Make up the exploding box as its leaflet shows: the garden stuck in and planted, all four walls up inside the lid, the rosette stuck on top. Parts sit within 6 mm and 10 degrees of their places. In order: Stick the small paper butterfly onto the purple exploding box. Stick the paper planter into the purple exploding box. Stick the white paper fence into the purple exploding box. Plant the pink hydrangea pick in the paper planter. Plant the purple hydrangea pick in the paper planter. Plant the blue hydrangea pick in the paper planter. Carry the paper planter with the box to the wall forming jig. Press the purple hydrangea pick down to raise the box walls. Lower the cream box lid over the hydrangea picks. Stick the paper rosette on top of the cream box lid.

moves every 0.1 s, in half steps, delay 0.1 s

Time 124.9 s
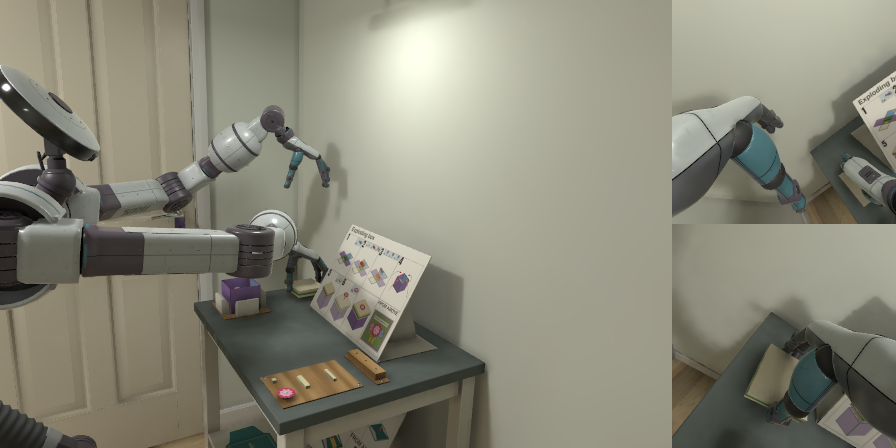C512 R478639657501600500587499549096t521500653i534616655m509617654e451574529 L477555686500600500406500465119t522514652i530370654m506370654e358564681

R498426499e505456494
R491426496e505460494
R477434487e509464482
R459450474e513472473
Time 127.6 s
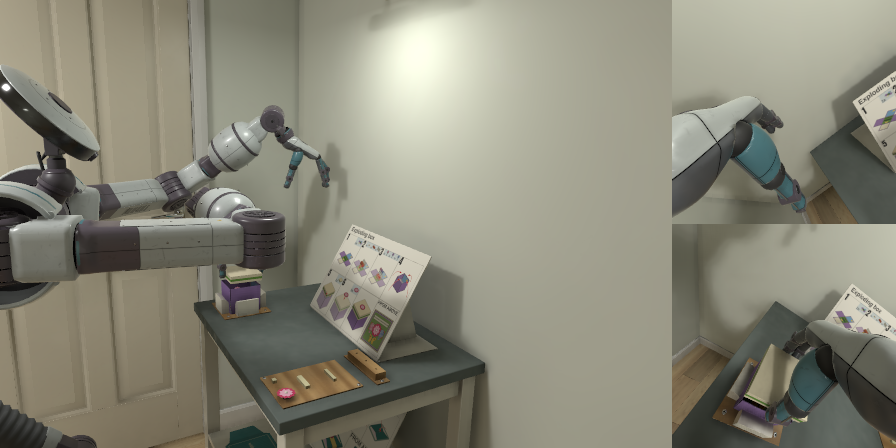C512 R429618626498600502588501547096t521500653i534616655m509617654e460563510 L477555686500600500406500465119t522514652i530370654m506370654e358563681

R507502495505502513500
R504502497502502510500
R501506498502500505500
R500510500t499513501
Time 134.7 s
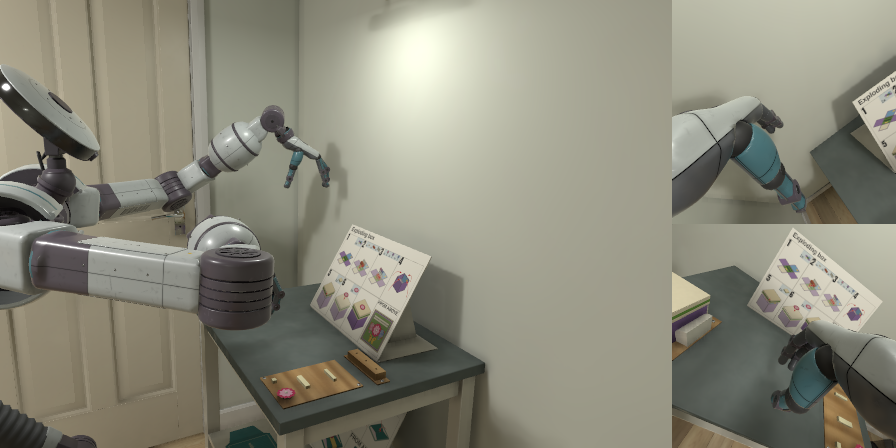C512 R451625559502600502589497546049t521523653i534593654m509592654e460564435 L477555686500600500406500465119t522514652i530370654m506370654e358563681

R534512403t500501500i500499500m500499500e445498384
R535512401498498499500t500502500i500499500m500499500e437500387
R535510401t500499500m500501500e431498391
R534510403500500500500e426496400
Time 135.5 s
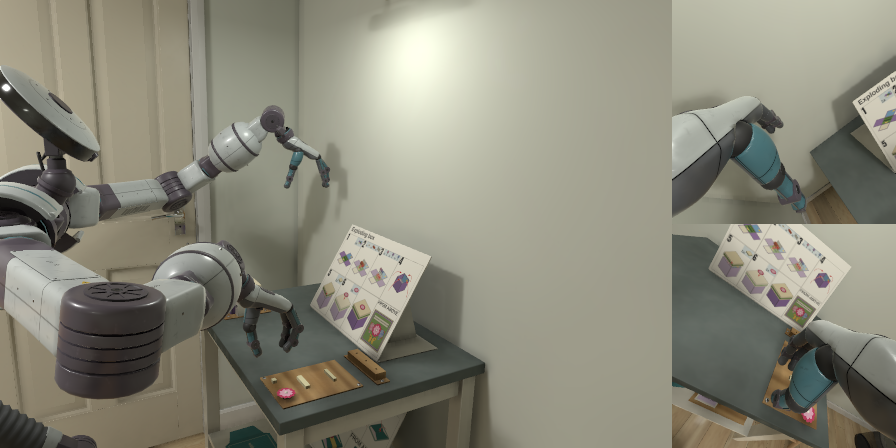C512 R466630516502600501588497547047t521524653i533591654m509592654e432563387 L477555686500600500406500465119t522514652i530370654m506370654e358564681

R529514418
R522518435
R518520453
R513522469
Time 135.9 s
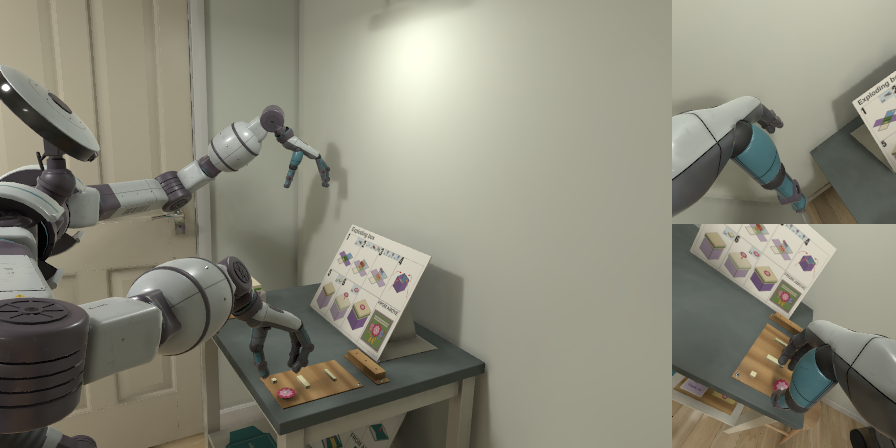C512 R472633499502600502588497547047t521524653i533591654m509592654e416564374 L477555686500600500406500465119t522514652i530370654m506370654e358563681

R506514483
hold
R500500500
hold
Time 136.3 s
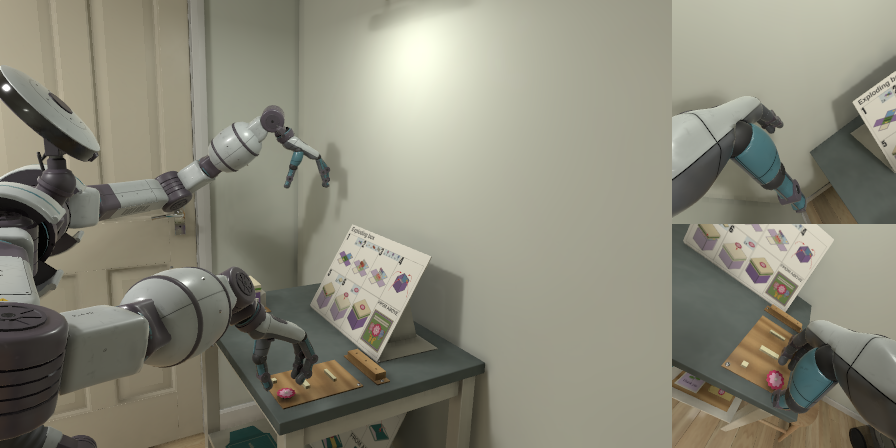C512 R474636493502600502588497547047t521524653i533591654m509592654e412564372 L477555686500600500406500465119t522514652i530370654m506370654e358563681

hold
hold
R505512504
R508524506
R509530504e512502508
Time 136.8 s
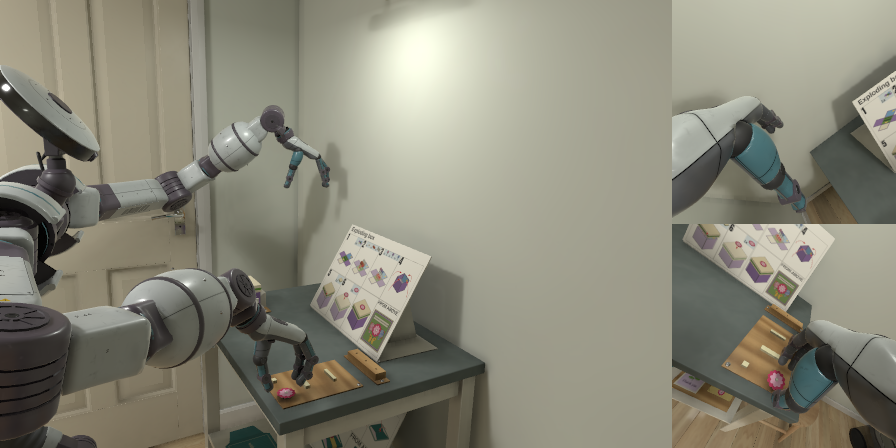C512 R475638494503600502588497547047t521524653i533591654m509592654e413564372 L477555686500600500406500465119t522514652i530370654m506370654e358563681

R507530503e512498508
R504526502e508502506
R500522500
R500512500
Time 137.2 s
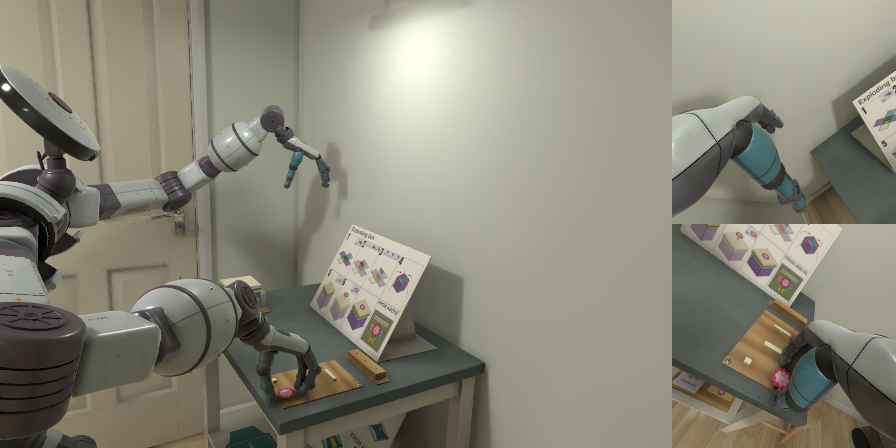C512 R476644495502600501588497547047t521524653i533591654m509592654e416565374 L477555686500600500406500465119t522514652i530370654m506370654e358563681

Ri500501500
R500506500500500500500
hold
Ri501502501m500500501
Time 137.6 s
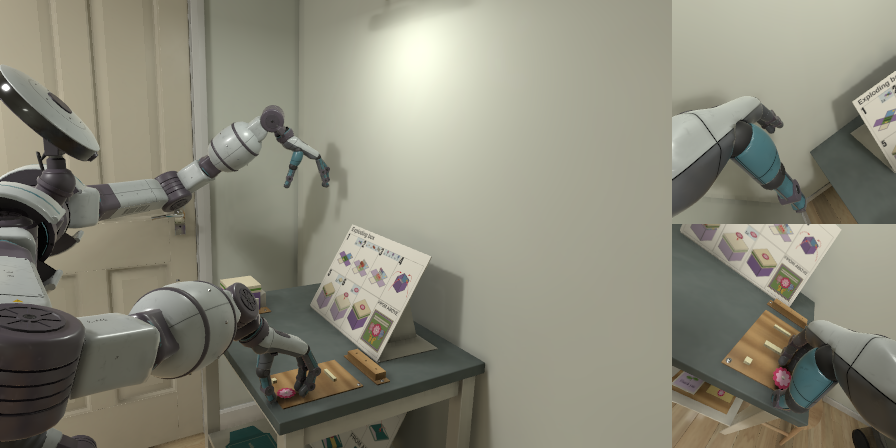C512 R476644495503600502588496547046t521524653i533591654m509592654e415565374 L477555686500600500406500465119t522514652i530370654m506370654e358563681

hold
R500504500
R500502500
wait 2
Rt500504500i500496500m500496500
Rt500505500i500494500m500495500
Rt500505500i500494500m500494500
Rt500499500i500493500m500495500
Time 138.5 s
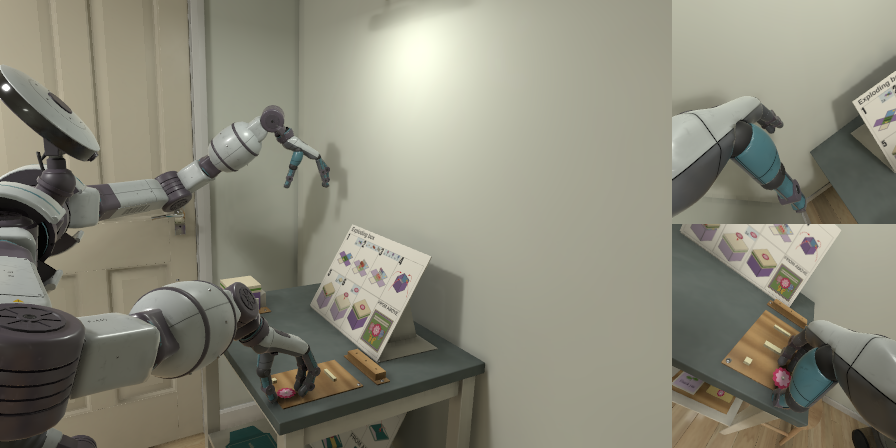C512 R476644495503600502588496547042t522527653i534590655m509589655e415565374 L477555686500600500406500465119t522514652i530370654m506370654e358563681

Rt500499500i499493500m500495500
Ri499492500m500495500
Ri499492499m500498500
Ri500491499m500500499
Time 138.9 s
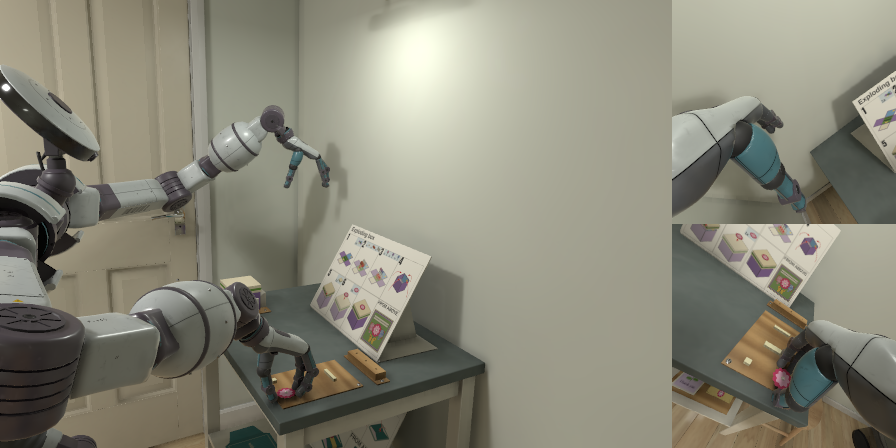C512 R476644495503600502588496547038t521525654i534584656m509583655e415565374 L477555686500600500406500465119t522514652i530370654m506370654e358563681

Rt500503500i500496499m500498499 L500500500
Rt500505499m500497499
hold
Ri499496499m500498500
hold
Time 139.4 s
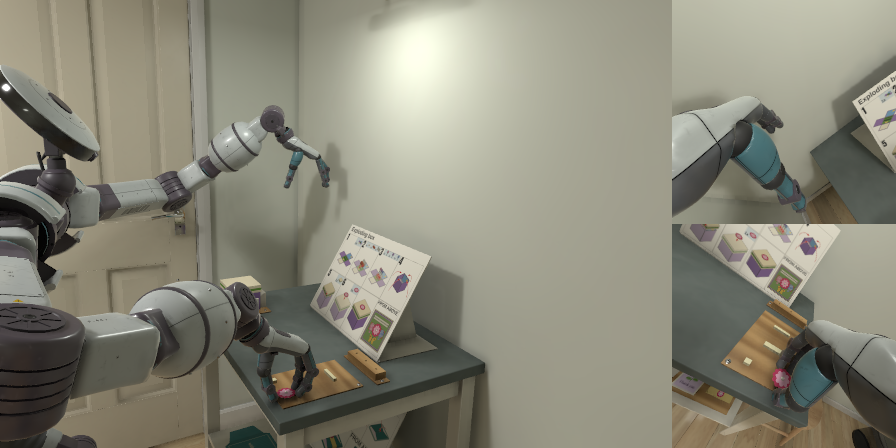C512 R476644495503600502588496547035t521526653i534582655m509582655e415565374 L477555686500600500406500465119t522514652i530370654m506370654e358563681

hold
R498500499
R498496499
R500484500
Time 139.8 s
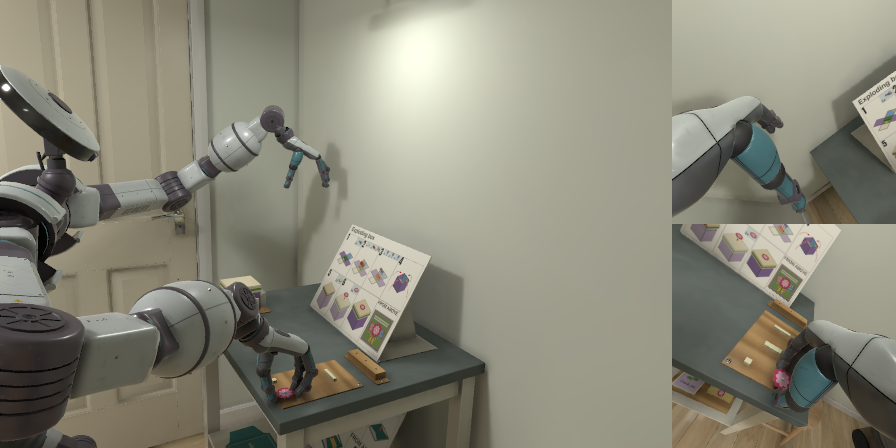C512 R476644495503600502588496547035t521526653i534582655m509582655e415565374 L477555686500600500406500465119t522514652i530370654m506370654e358563681

R499472502
R494460513
R488456530
R478466558
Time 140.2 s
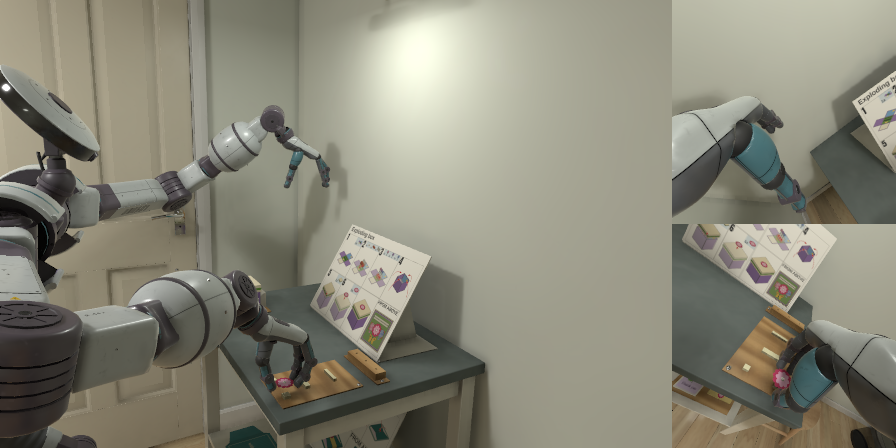C512 R475637497503600502588496547035t521526653i534582655m509582655e415564374 L477555686500600500406500465119t522514652i530370654m506370654e358563681

R471478582
R467484595e581502571
R466484597e584494579
R465482596
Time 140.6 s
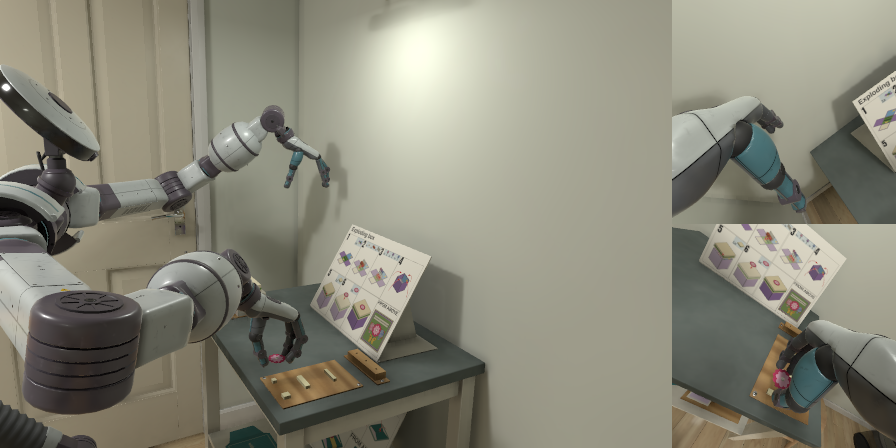C512 R469632515503600502588497547035t521526653i534582655m509582655e428564384 L477555686500600500406500465119t522514652i530370654m506370654e358563681

R465484594
R465484594e575498598
R465484596
R465482596
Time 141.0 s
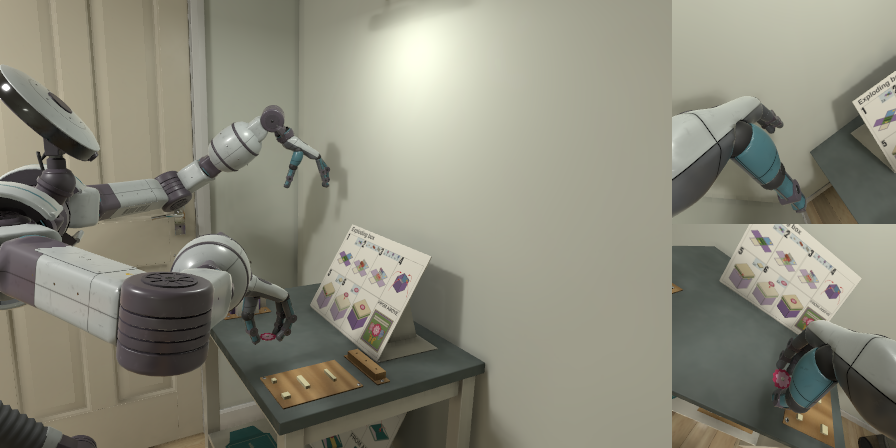C512 R461628535503600502588497547035t521526653i534582655m509582655e445564404 L477555686500600500406500465119t522514652i530370654m506370654e358563681

R465484594e559498608
R465484594e552490617
R467484595e546494616
R465482596t501504500m500498499e539496617
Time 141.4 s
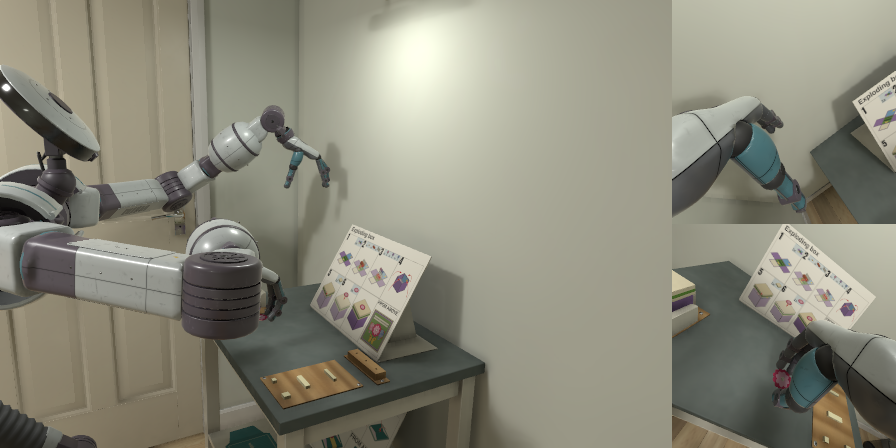C512 R453625556503600501588497547035t521526653i534582655m509582655e458563428 L477555686500600500406500465119t522514652i530370654m506370654e358563681

R465484594e531494619
R465482594e525494614
R465482594e518494615
R465484596e511494614
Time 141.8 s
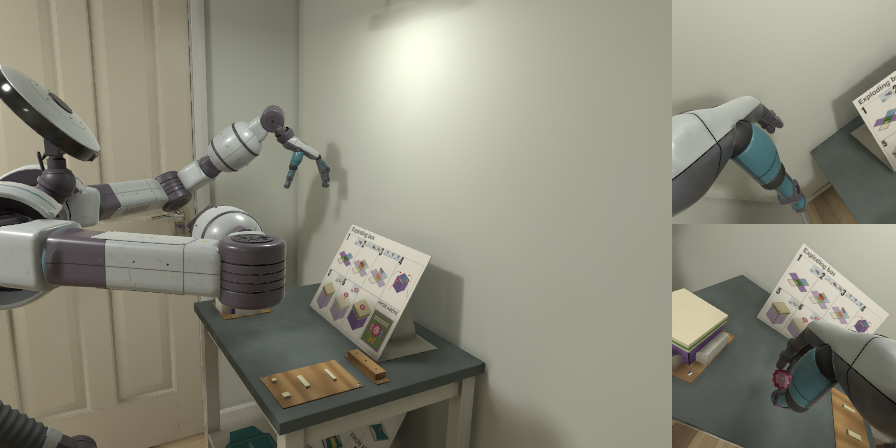C512 R445621577503600501588497547036t521525654i534581655m509581654e465562454 L477555686500600500406500465119t522514652i530370654m506370654e358563681

R465486596e506494612
R465488596e500494609
R465492594e493498610
R466494597e489500606
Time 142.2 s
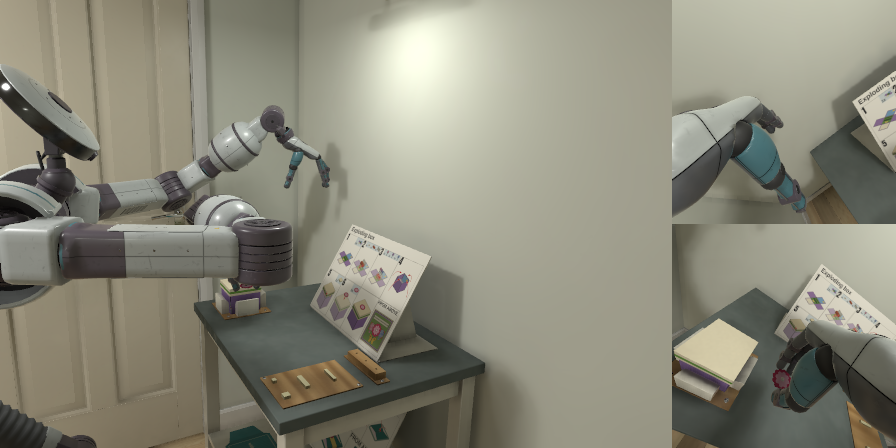C512 R438618599503600501588497547036t521525654i534581655m509581654e466561480 L477555686500600500406500465119t522514652i530370654m506370654e358563681

R465498594e483502603
R466502588e481502595
R471502577e480502582
R479500557503500499500e484502557
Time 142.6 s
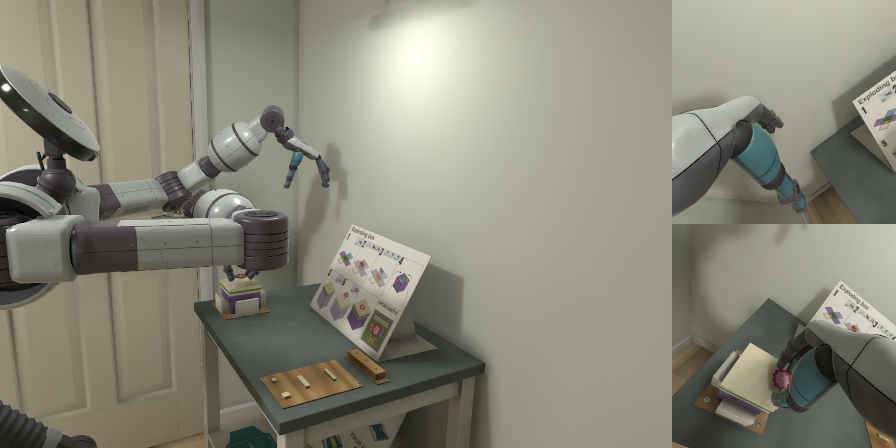C512 R430618619503600501588497547036t521525654i534581655m509581654e463561503 L477555686500600500406500465119t522514652i530370654m506370654e358563681

R488500534e488502534
R495500515
hold
hold
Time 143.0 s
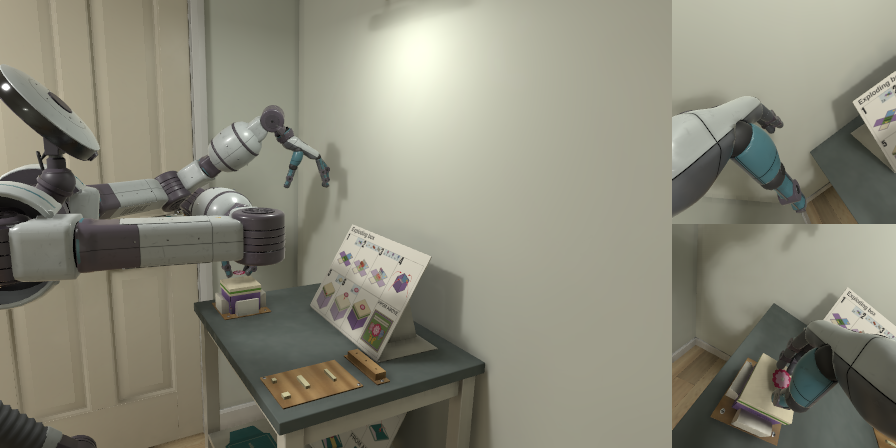C512 R428618625503600501588497547036t521525654i534581655m509581654e460561512 L477555686500600500406500465119t522514652i530370654m506370654e358563681

hold
hold
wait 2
R502510501
R504520502
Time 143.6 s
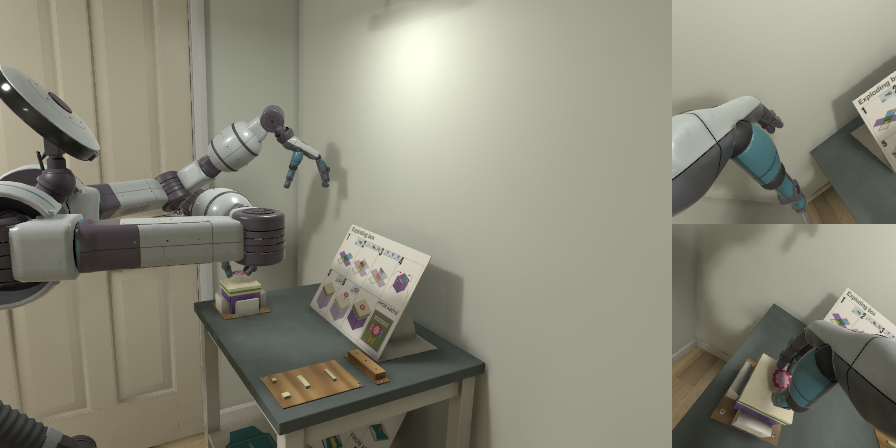C512 R428618625503600502588496547036t521525654i534581655m509581654e460561511 L477555686500600500406500465119t522514652i530370654m506370654e358563681

R505520503
R504516502
R502514501
R500512500
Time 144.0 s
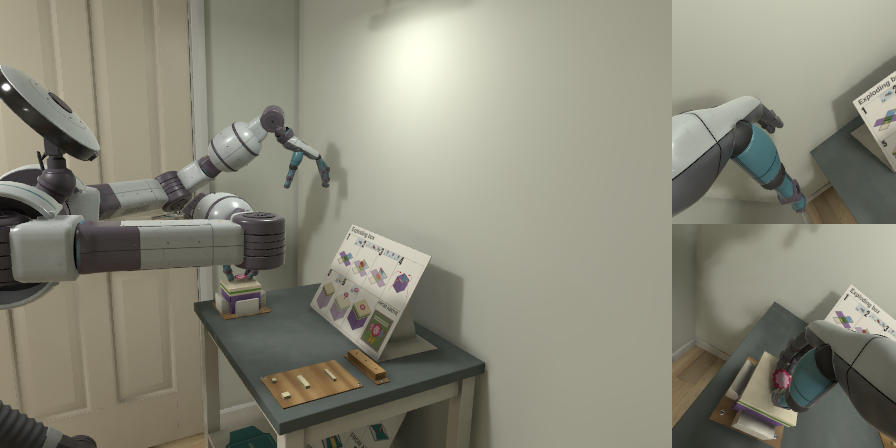C512 R429622626503600502588496547036t521525654i534581655m509581654e460564511 L477555686500600500406500465119t522514652i530370654m506370654e358563681

R500508500
hold
hold
R500504500t501503500i500498500
R500500500t500501500i500499500m500499500
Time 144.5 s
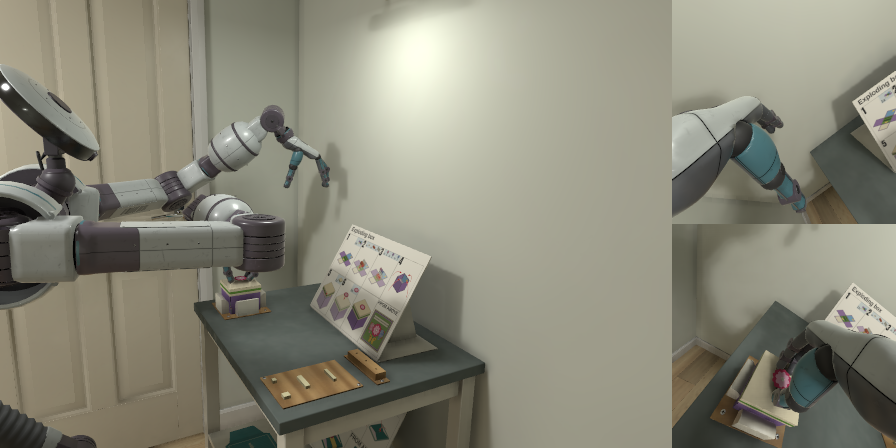C512 R429623626503600502588497547035t521525654i534581655m509581654e460564511 L477555686500600500406500465119t522514652i530370654m506370654e358563681

R500496500t500499500i500501500m500501500
R498494499
R498490499t500499500i500501500m500501500
R500488500t500499500i500501500m500502500e499486502
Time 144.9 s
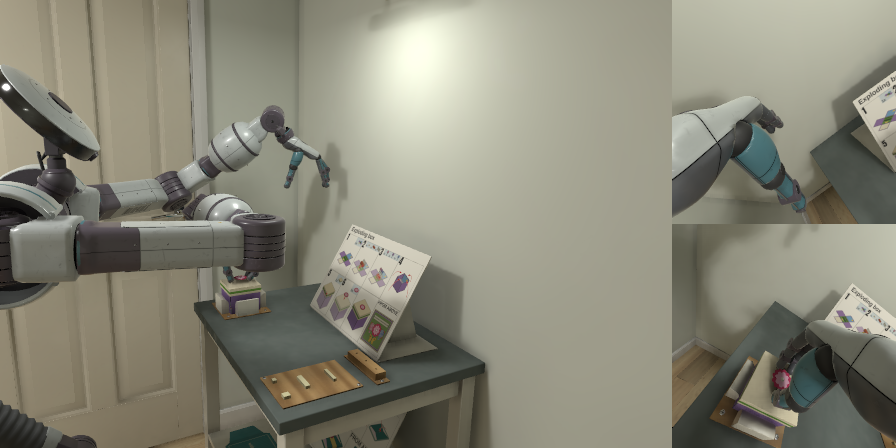C512 R429622626503600502588497547037t521524654i534582655m509582655e460564511 L477555686500600500406500465119t522514652i530370654m506370654e358563681

R500490500t500497500i500503500m500503500
Rt500495500i500508500m500508500
R500498500t500497500i500509500m500508500
Rt500500499i500506499
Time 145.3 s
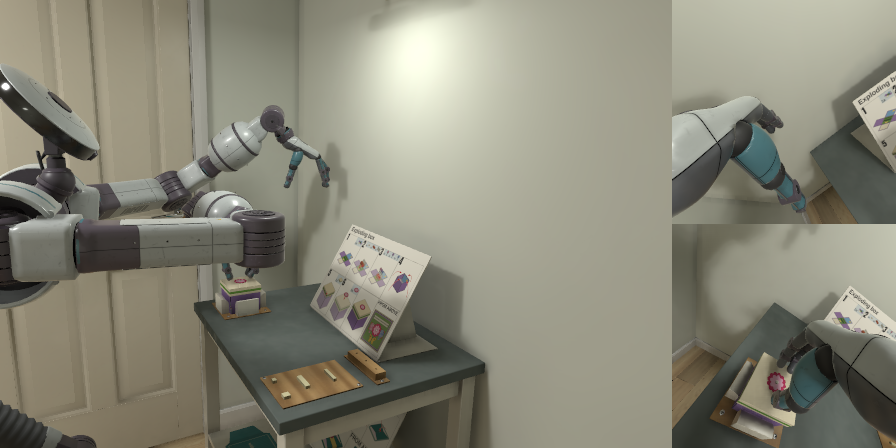C512 R429620626503600502588496547044t521521654i534586655m509586655e460562511 L477555686500600500406500465119t522514652i530370654m506370654e358563681

Rt500503500m500502500
Rt500504500
hold
hold
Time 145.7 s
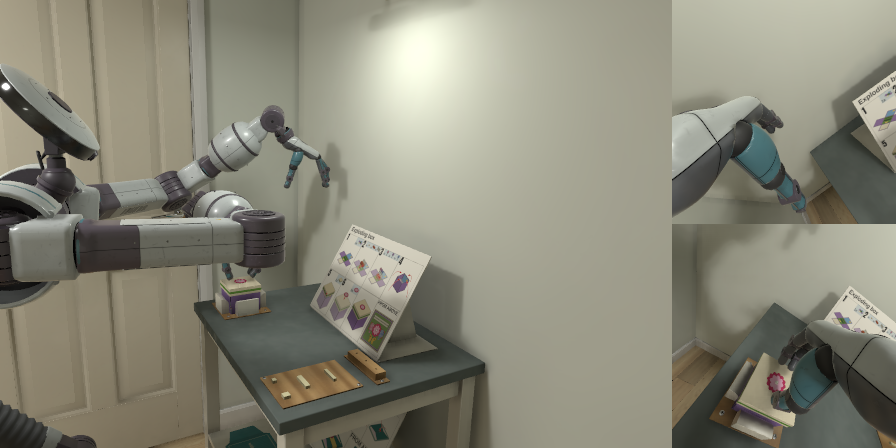C512 R429620626503600502588496547049t521523653i534592654m509592655e460562511 L477555686500600500406500465119t522514652i530370654m506370654e358563681

R489500495
R477500489
R468500484
R466502483
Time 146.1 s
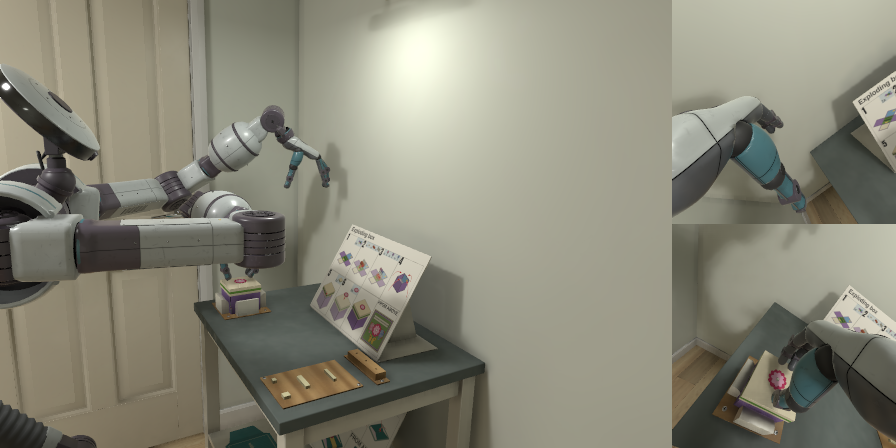C512 R427620625503600502588496547047t521524653i534592654m509592655e460562511 L477555686500600500406500465119t522514652i530370654m506370654e358563681

R475506488e500500504
R484510492e497500507
R493512497e498504504
R500514500
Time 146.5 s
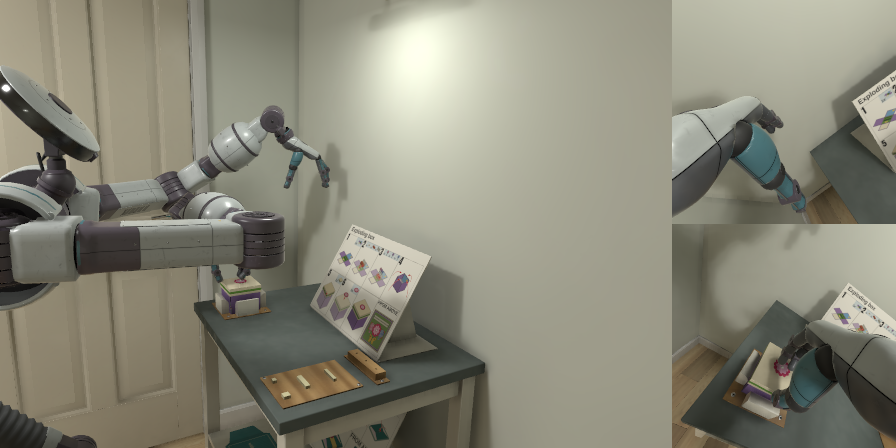C512 R421621622503600502588496547047t521524653i534592654m509592655e459563512 L477555686500600500406500465119t522514652i530370654m506370654e358564681

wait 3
R500502500
hold
Rm500501500
Ri499500500
hold
hold
